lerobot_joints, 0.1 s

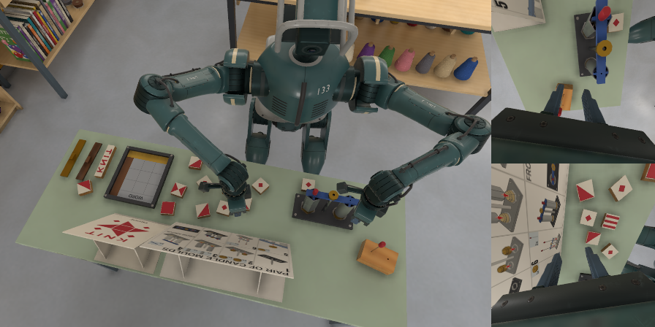R joints 127 37 -126 105 -64 73 130, 443 -177 973, 0 0 -100, -97 -26 0, 46. L joints 110 44 -98 102 105 -93 120, 451 188 1006, 0 0 -100, -89 46 0, 35. Torso joints 341. Base. Camera 774 -107 1890, -46 -5 -88, -9 100 -1
{"right_j1.pos": 127.1, "right_j2.pos": 37.1, "right_j3.pos": -125.9, "right_j4.pos": 105.4, "right_j5.pos": -64.4, "right_j6.pos": 73.0, "right_j7.pos": 130.2, "right_grip.pos": 41, "left_j1.pos": 110.1, "left_j2.pos": 43.9, "left_j3.pos": -98.3, "left_j4.pos": 101.8, "left_j5.pos": 105.5, "left_j6.pos": -92.7, "left_j7.pos": 119.6, "left_grip.pos": 32, "t1.pos": 340.5, "forward.pos": 0.0, "left.pos": 0.0, "turn_left.pos": 0.0}

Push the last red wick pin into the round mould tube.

{"right_j1.pos": 127.1, "right_j2.pos": 37.1, "right_j3.pos": -125.9, "right_j4.pos": 105.4, "right_j5.pos": -64.3, "right_j6.pos": 73.0, "right_j7.pos": 130.2, "right_grip.pos": 41, "left_j1.pos": 108.4, "left_j2.pos": 45.9, "left_j3.pos": -98.7, "left_j4.pos": 94.5, "left_j5.pos": 102.9, "left_j6.pos": -93.7, "left_j7.pos": 110.3, "left_grip.pos": 32, "t1.pos": 340.5, "forward.pos": 0.0, "left.pos": -0.1, "turn_left.pos": 0.0}
